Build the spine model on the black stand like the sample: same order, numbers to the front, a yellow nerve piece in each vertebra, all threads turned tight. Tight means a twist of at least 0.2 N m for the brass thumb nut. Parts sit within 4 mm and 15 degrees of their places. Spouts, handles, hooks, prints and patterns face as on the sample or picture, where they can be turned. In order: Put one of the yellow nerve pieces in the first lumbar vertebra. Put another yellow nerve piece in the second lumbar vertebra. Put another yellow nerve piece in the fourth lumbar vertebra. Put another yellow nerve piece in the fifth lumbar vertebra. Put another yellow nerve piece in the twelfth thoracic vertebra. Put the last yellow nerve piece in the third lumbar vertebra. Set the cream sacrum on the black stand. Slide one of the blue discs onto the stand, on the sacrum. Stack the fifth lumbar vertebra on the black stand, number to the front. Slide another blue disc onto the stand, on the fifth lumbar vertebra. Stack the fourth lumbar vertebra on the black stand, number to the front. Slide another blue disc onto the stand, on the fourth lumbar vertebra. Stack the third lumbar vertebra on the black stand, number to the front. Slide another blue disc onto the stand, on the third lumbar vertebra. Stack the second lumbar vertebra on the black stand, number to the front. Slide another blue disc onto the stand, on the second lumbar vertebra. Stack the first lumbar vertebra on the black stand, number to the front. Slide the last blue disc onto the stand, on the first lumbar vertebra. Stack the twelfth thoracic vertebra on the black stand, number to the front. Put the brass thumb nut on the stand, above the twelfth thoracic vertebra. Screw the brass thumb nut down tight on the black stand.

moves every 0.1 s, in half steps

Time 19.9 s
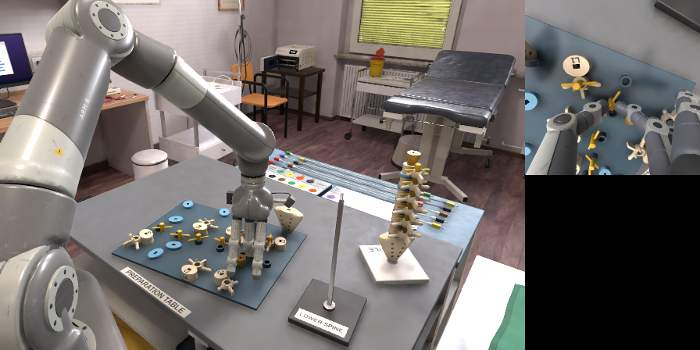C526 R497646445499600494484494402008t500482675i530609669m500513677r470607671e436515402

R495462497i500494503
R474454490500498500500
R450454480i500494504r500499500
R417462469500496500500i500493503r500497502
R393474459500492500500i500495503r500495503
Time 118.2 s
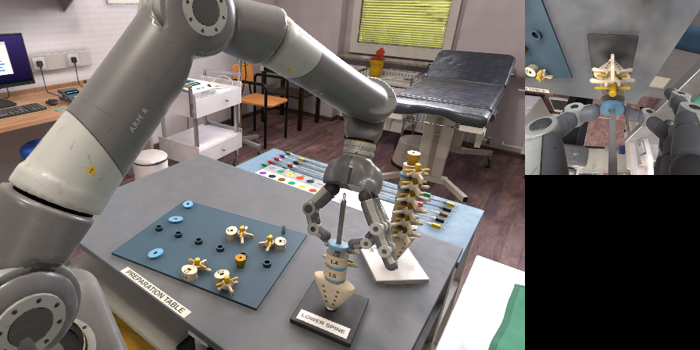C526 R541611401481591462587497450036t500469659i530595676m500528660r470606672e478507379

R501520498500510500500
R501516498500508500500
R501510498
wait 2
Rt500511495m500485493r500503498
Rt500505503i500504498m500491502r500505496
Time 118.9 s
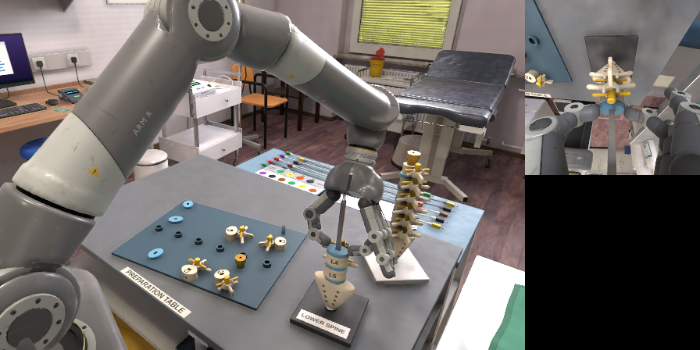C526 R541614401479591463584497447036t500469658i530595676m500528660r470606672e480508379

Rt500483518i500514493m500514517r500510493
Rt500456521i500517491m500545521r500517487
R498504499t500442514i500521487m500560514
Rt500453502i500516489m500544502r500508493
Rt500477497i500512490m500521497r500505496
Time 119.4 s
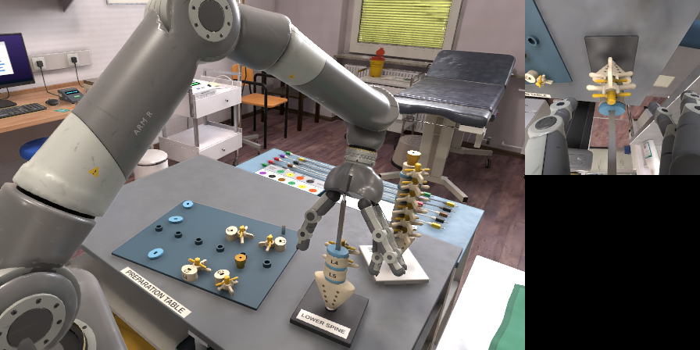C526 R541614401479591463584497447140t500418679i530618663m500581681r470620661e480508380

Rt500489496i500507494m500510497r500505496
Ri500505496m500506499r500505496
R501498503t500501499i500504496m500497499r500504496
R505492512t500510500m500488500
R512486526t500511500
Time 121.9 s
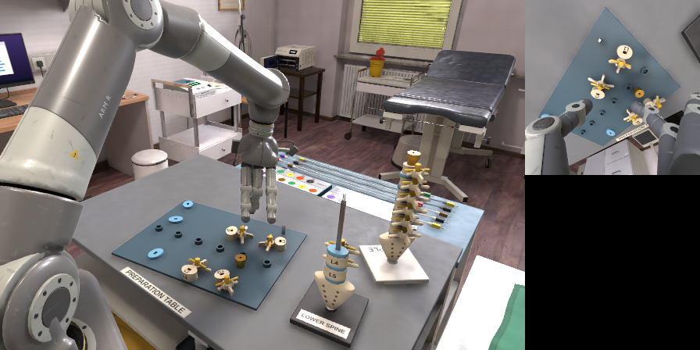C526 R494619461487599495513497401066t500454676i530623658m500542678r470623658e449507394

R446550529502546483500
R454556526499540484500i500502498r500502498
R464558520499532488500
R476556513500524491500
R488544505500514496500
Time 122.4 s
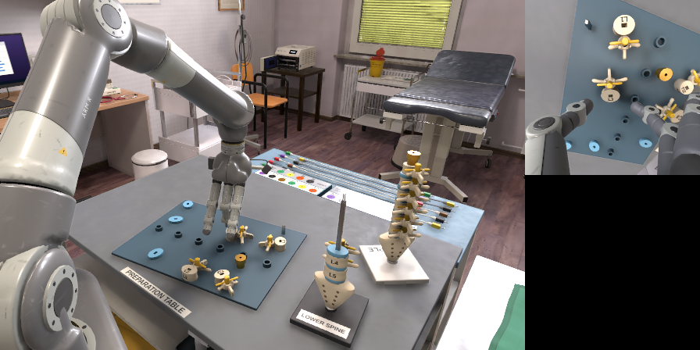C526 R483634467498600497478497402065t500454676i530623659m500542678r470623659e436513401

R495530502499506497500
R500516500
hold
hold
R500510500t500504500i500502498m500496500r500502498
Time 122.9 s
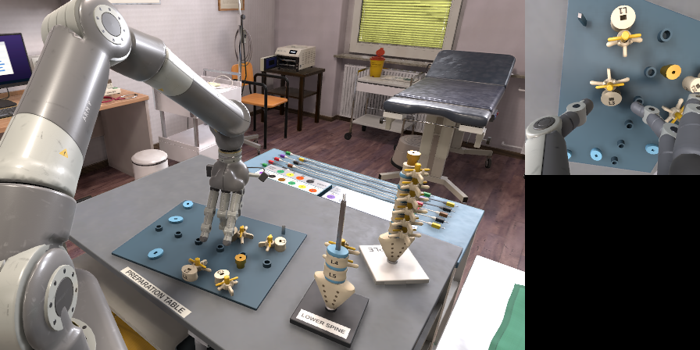C526 R482639468499600497475497403065t500454676i530623659m500542678r470623659e435515402

R500524500t500503500i500501499
R500532500t500506499i500499501m500490499r500499501
R500532500t500502500i500502498m500498500r500502498
R500526500502500501500t500506499i500501499m500492499r500501499
R500520500t500504500i500503497m500497500r500503497
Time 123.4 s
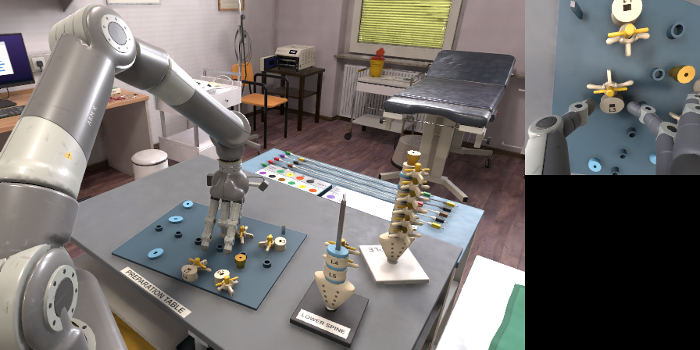C526 R482646468499600497475497403053t500459676i530621660m500536678r470621660e436519405

R501512498t500511500m500496500
R500506500t500510501m500496501
Rt500504500
Rt500499500m500500501
Rt500503499i500503497m500493498r500503498
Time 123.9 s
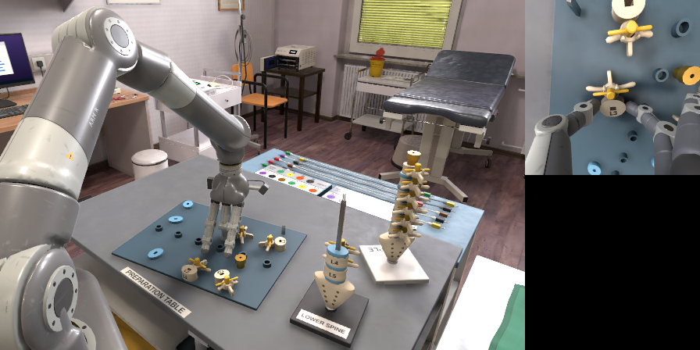C526 R482648468499600497475497403042t500466676i530621660m500532679r470621660e436520406

Rt500509498i500499501m500487496r500499501
Rt500513496i500495504m500482494r500494504
Rt500512497i500492506r500492506
R501496498t500512497i500492506m500483495r500492506
R501480498i500492506r500492505
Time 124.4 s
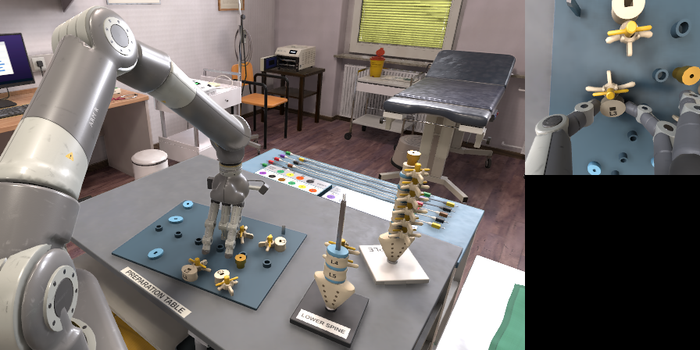C526 R482647468499600497475497403038t500469676i530613667m500530678r470614666e436519406

R500458500i500492505r500492505
R502432496500494500500i500494504r500492505
R506412492500488500500i500498501r500492505
R514398480500480500500i500496502r500492505
R523392471498474499500i500497502r500492504
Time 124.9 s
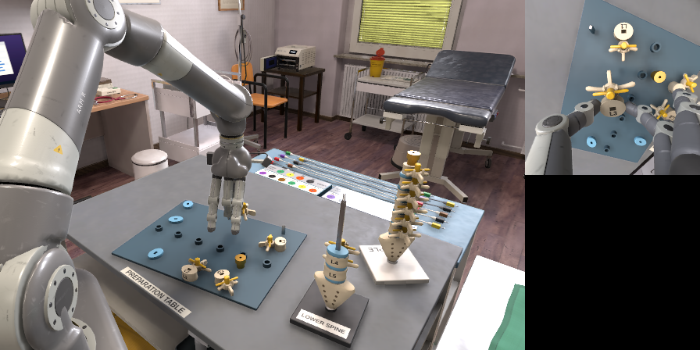C526 R484625465500600498487498401038t500469676i530605672m500530678r470602673e436509397

R532392462498470499500i500496502r500494503
R540400455499468502500i500497502r500495502
R548406448499466502500
R550414442498464499500
R553422437498462499500
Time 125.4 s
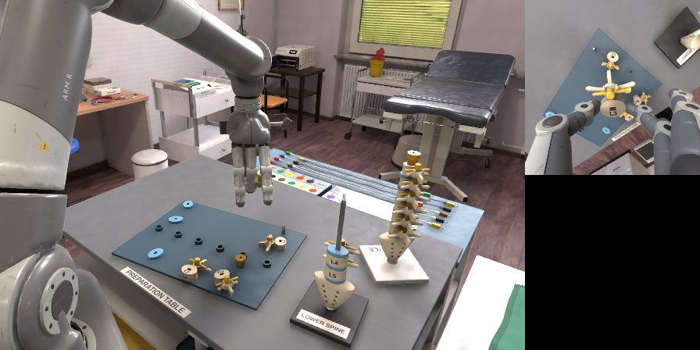C526 R496599451501600498519498402038t500469676i530601674m500530678r470596676e440495381

R557428434497462501500i500501499r500499501
R563434430497462501500
R565440427500462500500
R565444425500462500500i500498501r500499500
R567448421497464501500
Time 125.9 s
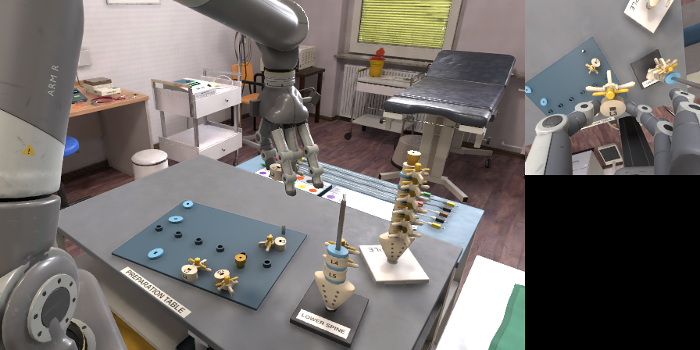C526 R514582432501600499553498415038t500469676i530601674m500530678r470594677e446487365

R569454422497466501500
R570458421498466499500
R572462415498468499500
R573470413500472500500
R569482422500478500500
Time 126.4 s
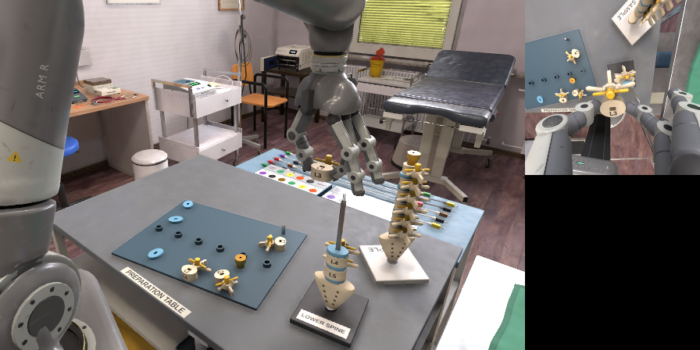C526 R533572409502600499575498434038t500469676i530600674m500530678r470594676e451484356

R558492435498484499500
R539502457498490499500
R523510476
R510508489
hold
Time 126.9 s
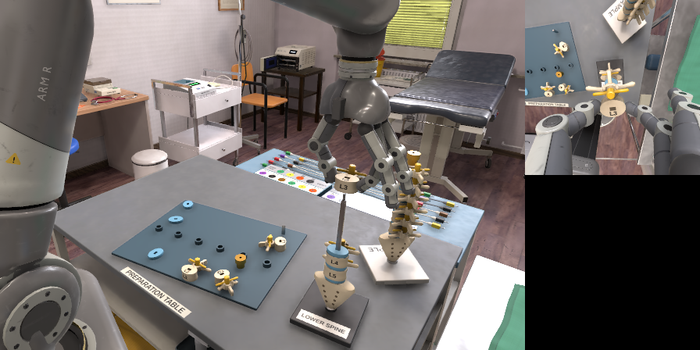C526 R541573400502600498579498439038t500469676i530600675m500530678r470594676e455485354

hold
R497510501
R497520501
R499522502
R500522500
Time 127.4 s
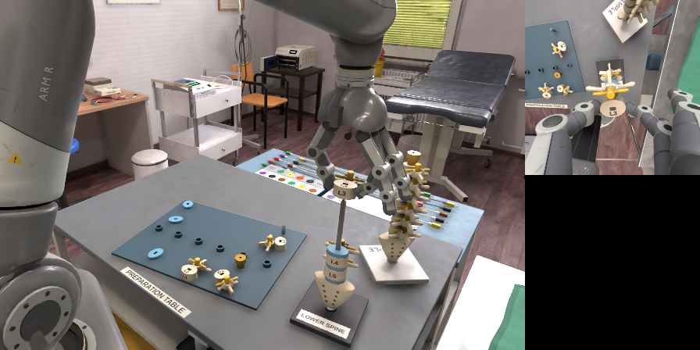C526 R541577401502600498579497439038t500469676i530600675m500530678r470594676e455485355

R500520500
R500520500
R500524500
R501530498
R500534500496500503500
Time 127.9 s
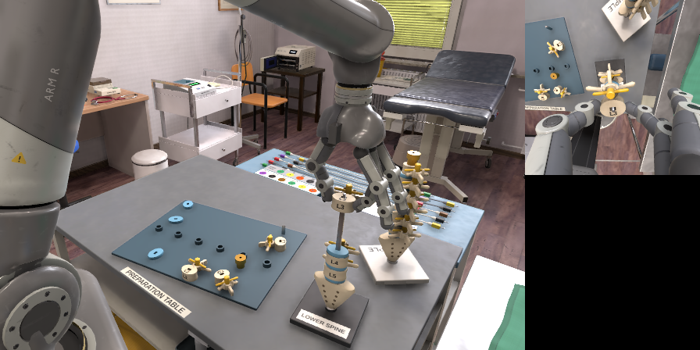C526 R541584400501600498579497439038t500469676i530600675m500530678r470594676e456486357

R502538501490500506500
R503548504480500515500e535540566
R504558506471500524500e553560588
R504562506467500526500
R505558504469500523500
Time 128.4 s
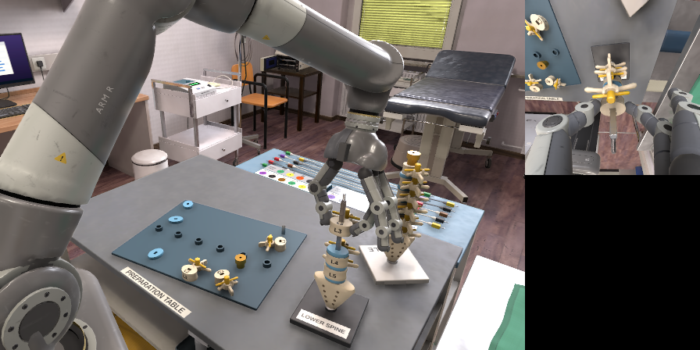C526 R541598401484595475580498440038t500469676i530600675m500530678r470594676e467498374

R503550504476498517500
R501540503483496512500
R500528500492496507500
R500522500496496503500
hold
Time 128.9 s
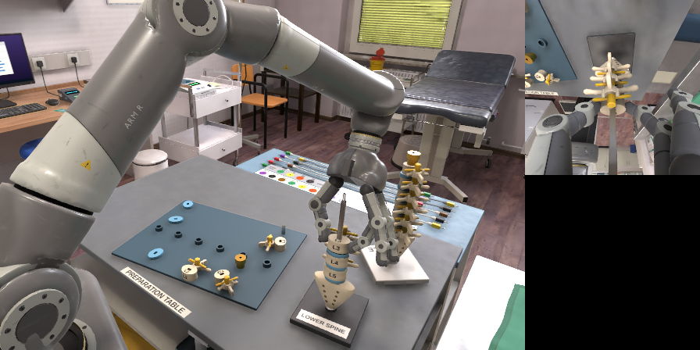C526 R542607401477591464582497442038t500469676i530600675m500530678r470594676e475509384

R498504499
hold
hold
Rt500509498m500487497r500502499
Rt500495504i500507496m500504504r500510495
Rt500465507i500514491m500529506r500520489
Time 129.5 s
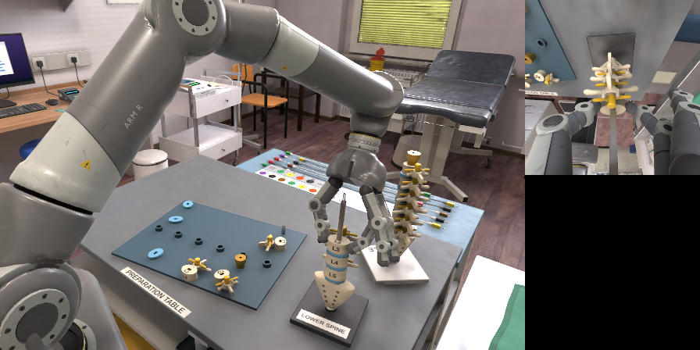C526 R541607401478591464582497442043t500467677i530603673m500532680r470600674e475509384

Rt500447503i500516490m500548504r500521487
Rt500446497i500515490m500548498r500516489
Ri500512490m500531495r500514489
Rt500483495i500507494m500519495r500509493
Rt500492497m500510497
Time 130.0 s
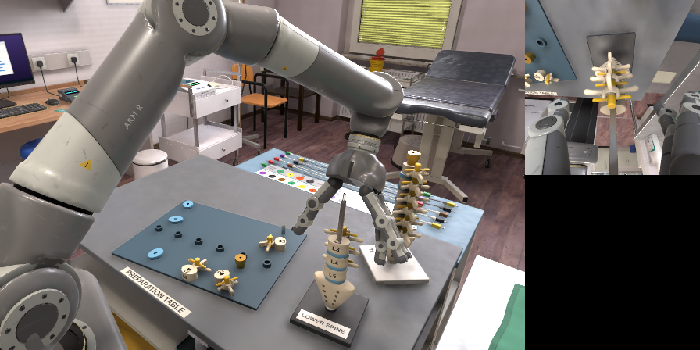C526 R541607401478591464582497442152t500411677i530619662m500587679r470624657e475509384

Rt500495498m500506498
R504496506t500506498i500505496m500492499
R508492515t500510499m500489499
R510486529t500510499m500489499
R507478546t500509499m500489499
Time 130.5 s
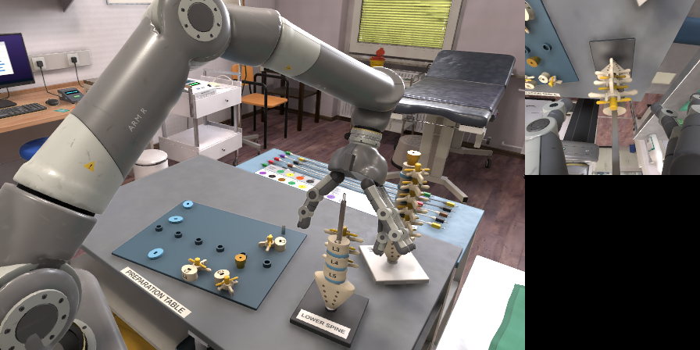C526 R543605406478591464582497442136t500419676i530624657m500578678r470625657e476511385

R496474558t500508500m500488500
R483478563503498499500t500508500m500487500
R468480567503496499500t500507500m500487501
R451480568503494499500t500507499m500487500
R442484569505492498500t500507499m500488500
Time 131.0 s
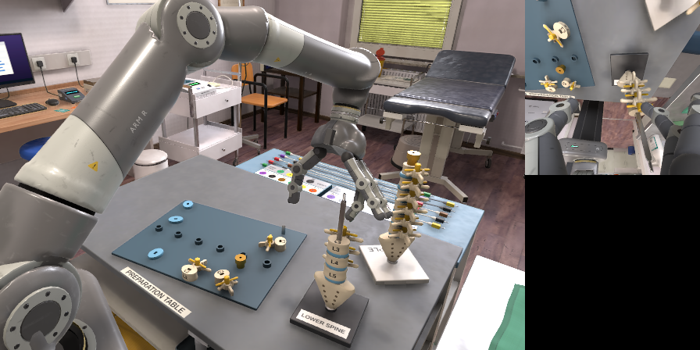C526 R535599424480591465584497445106t500429676i530625657m500558678r470625657e473513389

R435488569506490496500t500508500m500488500
R431490564506488496500t500509500m500488497
R427496562506488496500t500510500m500488492
R426500560508486497500t500510500m500488487
R425502557509486495500t500510500m500491488
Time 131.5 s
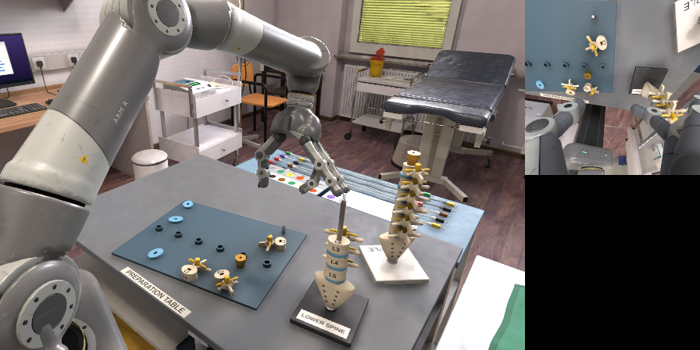C526 R515598442487594469590497456074t500441676i530625657m500539668r470625657e461509392

R423506554509486495500t500510500
R423510554508486497500t500510498m500497494
R424514552508486497500t500511491
R424516550511484496500t500512487
R421518548511484496500t500511484
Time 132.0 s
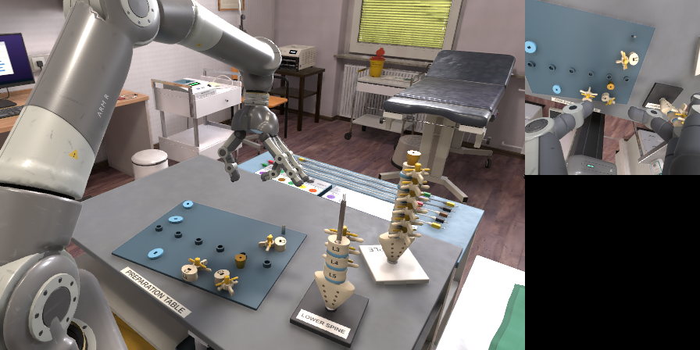C526 R494601456495597475595497469053t500458667i530625657m500534660r470625657e450506392

R422520546511484496500t500507496i500499501m500497499r500499501
R424526545510484498500t500499501i500500499m500501500r500500499
R424530545510484498500t500500498i500500499m500501500r500500499
R425534544510484498500t500501499i500499500m500498500r500499500
R426536542512486499500t500503500i500497503m500493498r500497503
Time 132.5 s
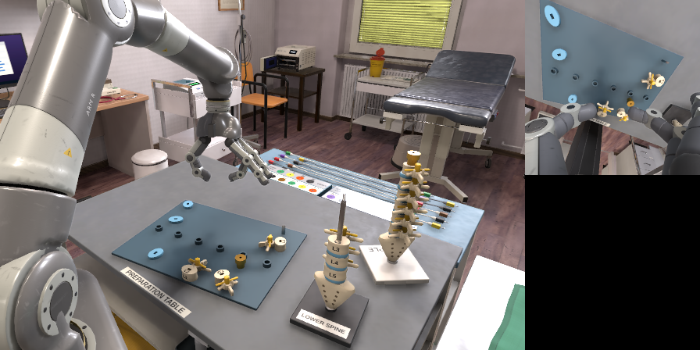C526 R473610469500599483599497483047t500463661i530624657m500533660r470624657e440506394

R427538540512486499500t500500498i500501500m500501500r500501500
R427540540512484499500
R428546538509486500500m500504501
R431552536509486500500t500500498
R433556536509486500500
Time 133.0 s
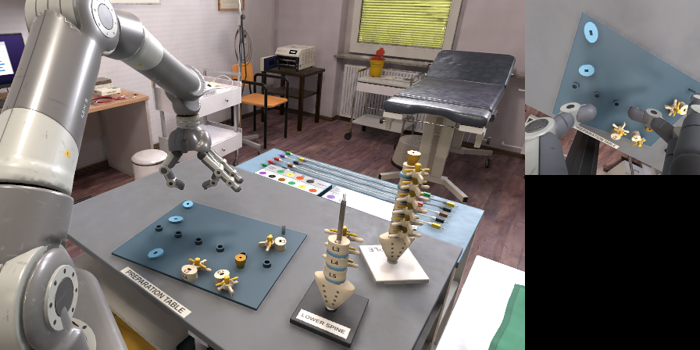C526 R454623480503600492600497497048t500463659i530625657m500534660r470625657e433510398

R435560533509488500500
R443566530509490500500
R449572526509490500500
R459570520508492502500
R473564514506494501500
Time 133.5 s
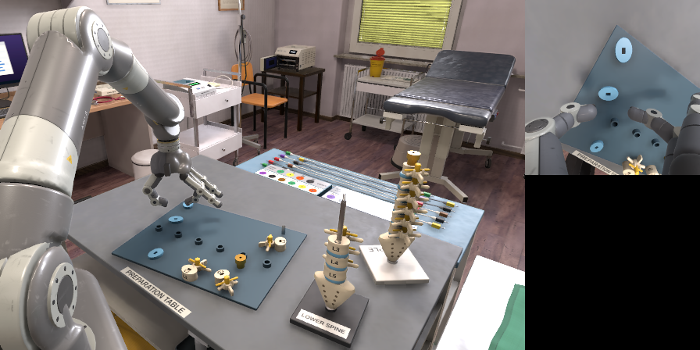C526 R440641487503600499600497506048t500464658i530625657m500534660r470625657e427518405

R486554506504496500500
R493538501
R498522499
hold
hold
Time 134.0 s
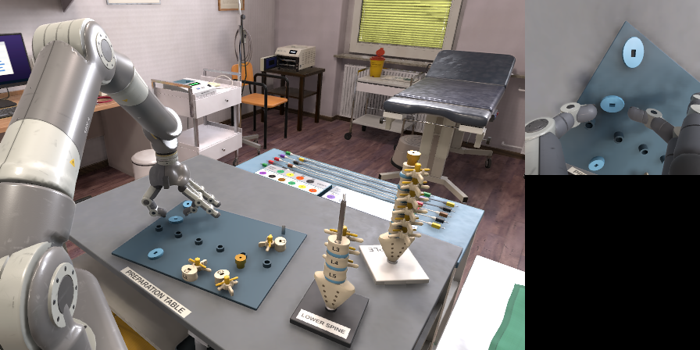C526 R438649488503600500600497507048t500464658i530625657m500534660r470625657e426523408

hold
hold
hold
R500508500
R502516501
R502518501
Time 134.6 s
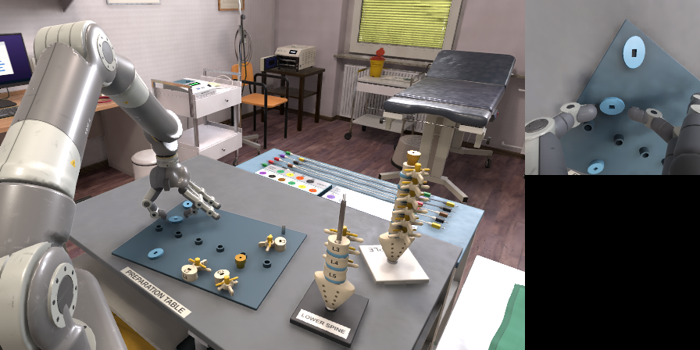C526 R439651488503600500600497507048t500464658i530625657m500534660r470625657e427524408

R500514500t500503500m500496500
R499510497t500510500m500495500
R501506498m500495500
R500502500t500506500m500495500
R500500500t500500499m500495500
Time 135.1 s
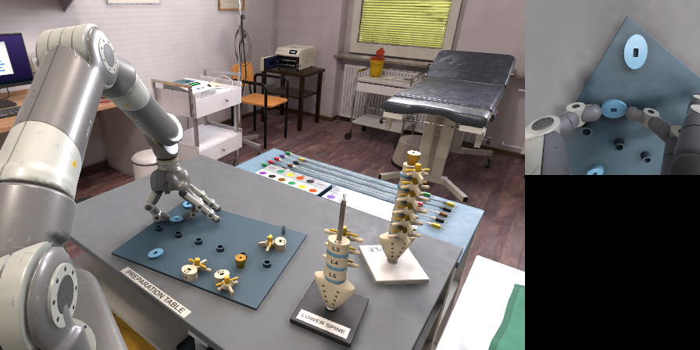C526 R439653488503600500600497507037t500471659i530625657m500530660r470625657e427525409

Rt500502498i500499501m500493498r500499501
Rt500506496i500495504m500487494r500495504
R500498500t500511495i500492507m500483492r500492507
R500480500i500492506r500492506
R503456499t500512495i500492506m500482492r500492506
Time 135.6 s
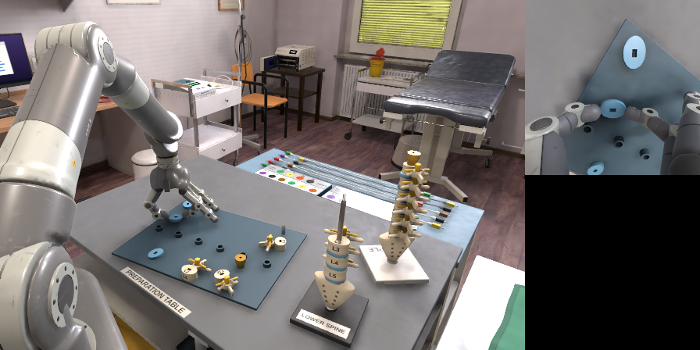C526 R439650488503600500600497507036t500469658i530617664m500529660r470617664e427524408

R509424495i500492506r500492506
R521400493500504500500i500492505r500492505
R541390489500508500500i500492505r500492505
R558392482500510500500i500492505r500492505
R574402476497512501500i500492505r500492505
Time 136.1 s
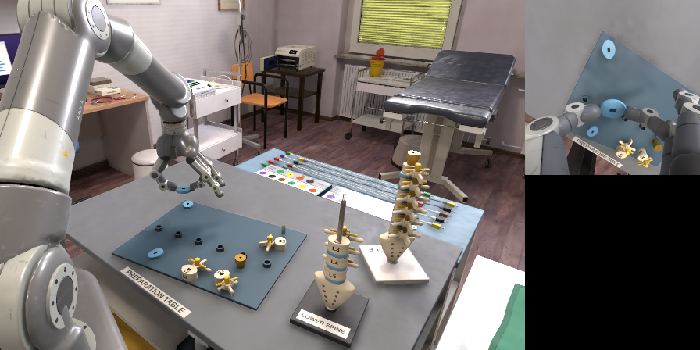C526 R449623485503600501600497501036t500470659i530605671m500529660r470605671e430510398

R586410471497512501500i500492504r500492505
R594418468498512499500
R599424461498514499500e525470468
R601432458500516500500i500496502r500499500
R599438452500516500500
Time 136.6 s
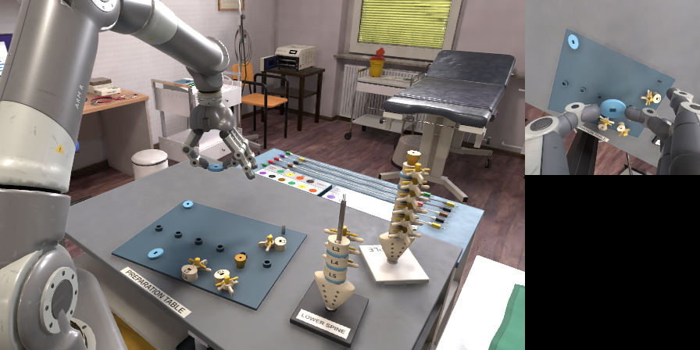C526 R475602475503600501599497488036t500470659i530597675m500529660r470598675e438501388

R601442444498516499500
R600446440497516501500r500498500
R598452436497516501500
R594456430498516499500r500497501
R590458424498514499500
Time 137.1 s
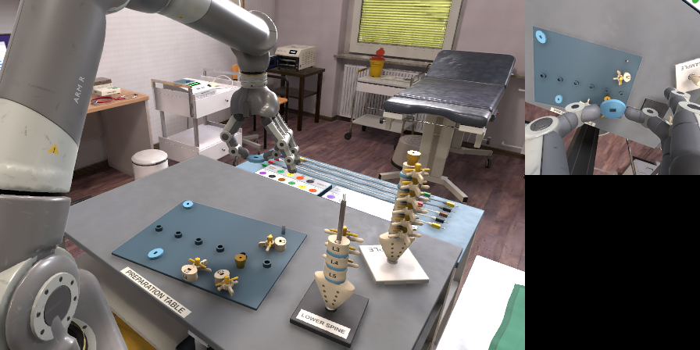C526 R502588457503600499596497473036t500470659i530595676m500529660r470596676e446494379

R589460419500514500500
R586466411500516500500
R581468406498516499500
R574470403498514499500
R571474399498512499500
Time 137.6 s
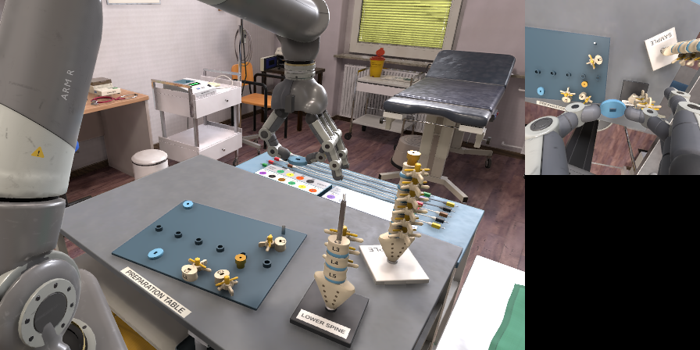C526 R524579432503600499591497460036t500470659i530595676m500529660r470595676e452489367

R568480393498512499500
R562484390500510500500
R554490397499508502500
R546496409498508499500
R534506434
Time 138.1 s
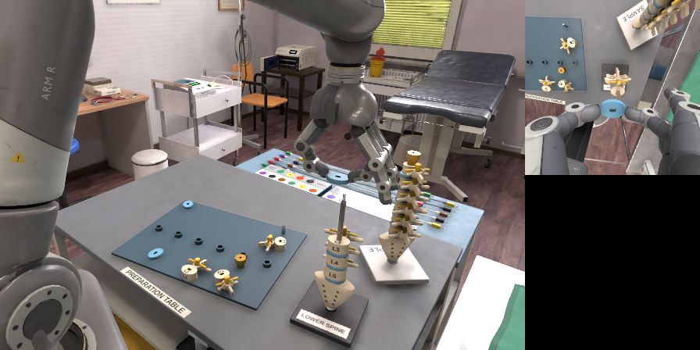C526 R539576404503600499588497452036t500470659i530595676m500529660r470595676e454485356

R520512459498502499500
R509510482
R502504496
hold
hold
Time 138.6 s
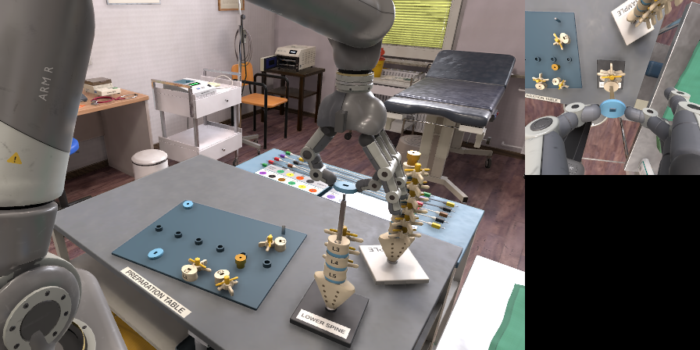C526 R541578400503600498587497452036t500470659i530595676m500529660r470595676e455485355

R500508500499500502500
R500518500499498502500
R500522500
R500520500
R500518500
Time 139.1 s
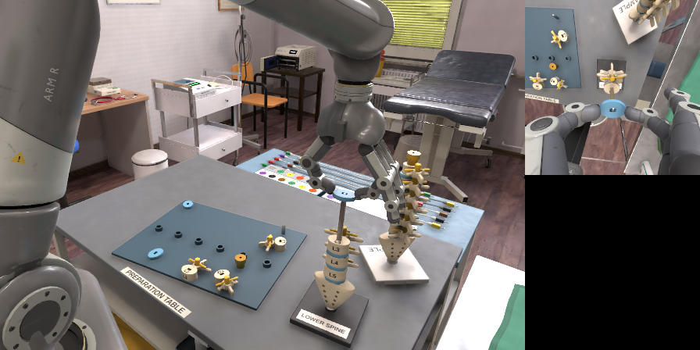C526 R541583401502600498588497452036t500470659i530595676m500529660r470595676e456486357

R500518500
R500520500499500502500
R500522500496500503500
R502530501488500505500
R501536503480500510500e524532556
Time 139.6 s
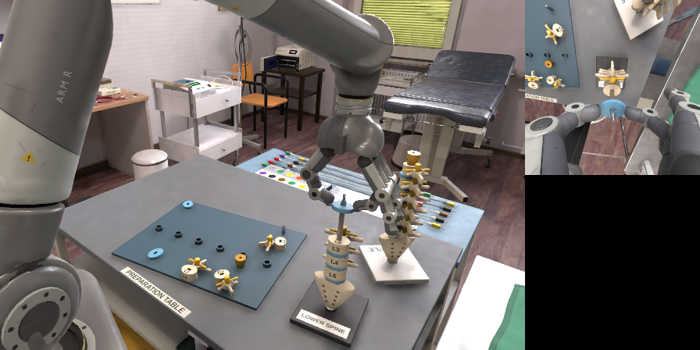C526 R541589400498600492588497453036t500470659i530595676m500529660r470595676e459488361

R503546504471500515500
R503550504464500518500
R501550503467500517500
R501544503472500515500
R499534502481504511500
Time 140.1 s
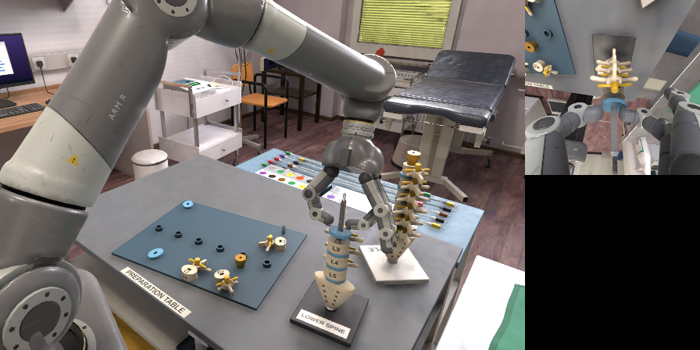C526 R541602401484592464588497453016t500477655i530595676m500516654r470595676e470503380

R503526499491508505500t500510496m500490496
R500520500496510503500t500495503i500523486m500512507r500524486
R497516501499508502500m500515509
Rm500517509r500519488
R500500500500498500500t500493504i500514489m500510505r500513490
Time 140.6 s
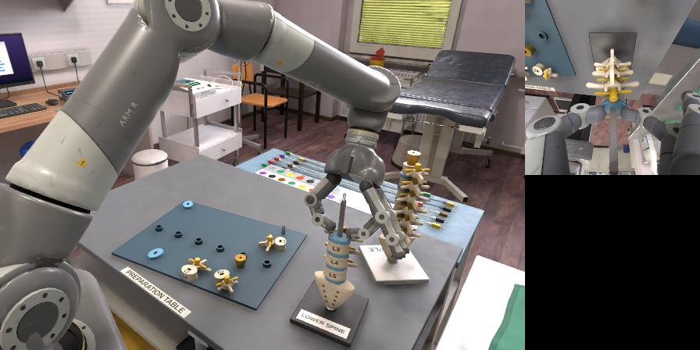C526 R541605401480591463585498448023t500477655i530617663m500523659r470617663e473508384

Rt500493504m500508504
Rm500506503
Rt500495503m500505503
Rt500495503
Rm500503503
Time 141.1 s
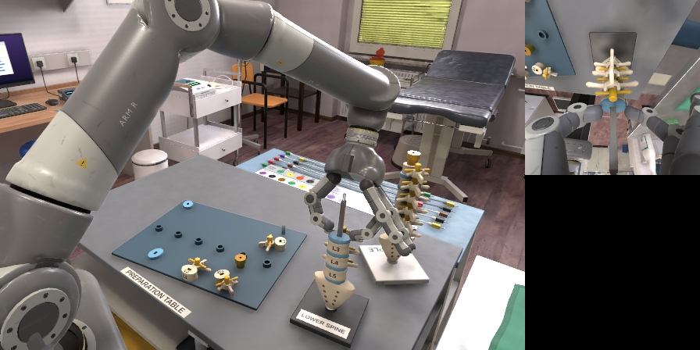C526 R541604401480590462586498448033t500473657i530624657m500530662r470624658e473508384

Rm500497499
Rt500499502
Rt500494508m500506507
Rt500468521m500530517
Rt500447521m500548517
Rt500439517m500553508
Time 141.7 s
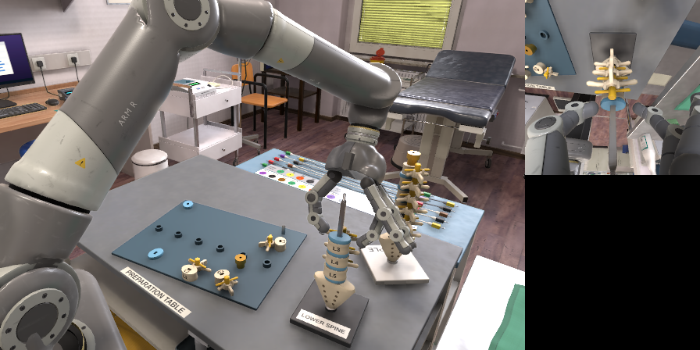C526 R541604401479591463586498448078t500453675i530624657m500554678r470624658e473508384

Rm500535500
Rm500518497
Rt500489497
hold
R502496505t500502499m500494500
